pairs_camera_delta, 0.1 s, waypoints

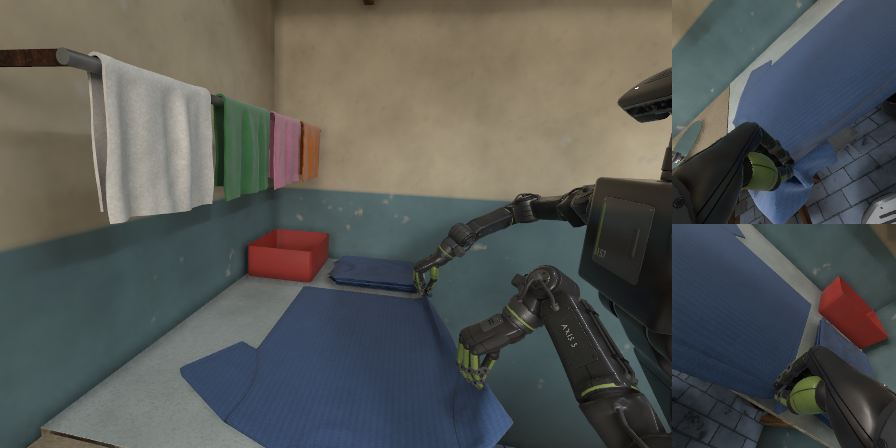R 297 225 1111, 1 98 21, -98 -4 21, 0, tips 15 42 125, 22 53 126, 3 51 125, -13 47 121, -27 49 109. L 278 297 657, 0 98 19, 98 4 -20, 0, tips 13 -41 125, 21 -52 126, 2 -52 125, -13 -47 122, -28 -49 110. Base. Camera 487, 4 -98 -21

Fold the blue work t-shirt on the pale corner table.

R: position x=-13 y=-8 z=-2 rotation rx=-0.6 ry=+0.7 rz=-3.6 thumb thumb_x=+5 thumb_y=+37 thumb_z=-20 index index_x=-3 index_y=-21 index_z=-10 middle middle_x=+2 middle_y=-10 middle_z=-5 ring ring_x=+0 ring_y=+0 ring_z=+0 little little_x=-1 little_y=+0 little_z=+0 | L: position x=-24 y=-24 z=+4 rotation rx=-0.4 ry=+0.6 rz=-3.3 thumb thumb_x=+6 thumb_y=-38 thumb_z=-21 index index_x=-2 index_y=+22 index_z=-11 middle middle_x=+3 middle_y=+10 middle_z=-5 ring ring_x=+0 ring_y=+0 ring_z=+0 little little_x=+1 little_y=-2 little_z=+0 | base forward=+0 left=+0 turn_left=+0.0
